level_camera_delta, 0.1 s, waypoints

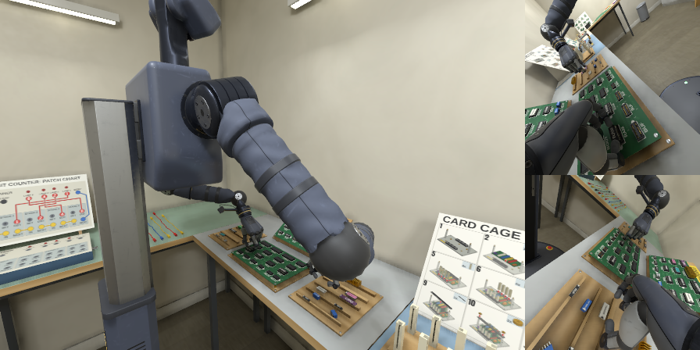R 191 477 682, 0 100 0, -62 0 78, 24, tips 16 20 106, 16 74 107, 7 44 75, -10 40 66, -21 39 59. L -53 486 928, 0 100 0, -63 0 78, 15, tips 18 -26 107, 17 -66 108, 6 -45 63, -10 -42 56, -22 -41 51. Base. Camera 506, 0 18 98, 100 0 0

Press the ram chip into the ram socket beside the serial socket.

R500521500500501500499t501500501i500500500m500500500r500500500l500500500 L500505500500502500485t500494497i501507497m500500501r500501501l501500500 B500500500
